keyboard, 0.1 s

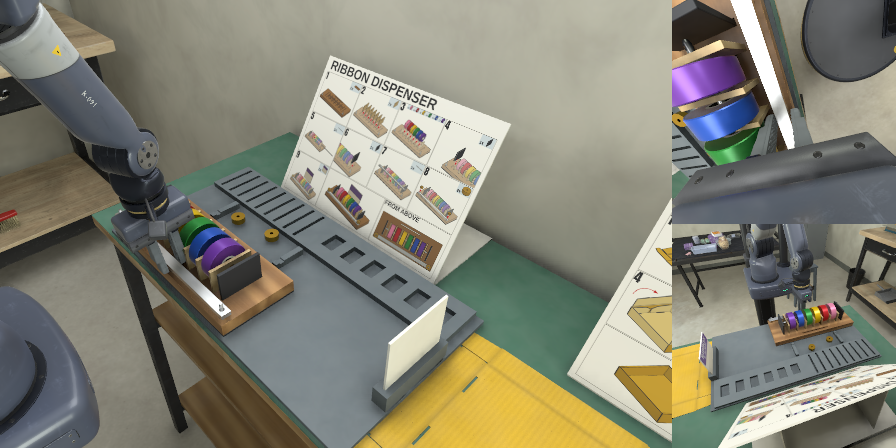R -273 583 643, 7 99 8, -72 11 -69, 22. Base. Camera 637, 1 61 79, 100 -1 0

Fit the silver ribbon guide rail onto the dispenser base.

> a1 r10
